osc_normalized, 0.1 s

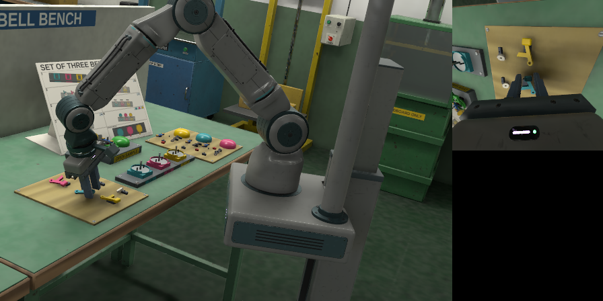R 512 110 22, -16 -30 -94, 25 91 -34, 25. Base. Camera 225 1330 595, -2 -95 -32, -99 -3 15

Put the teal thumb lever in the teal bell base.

[0.000, 0.000, 0.000, 0.000, 0.000, 0.000, 0.55, 0.000, 0.000, 0.000]
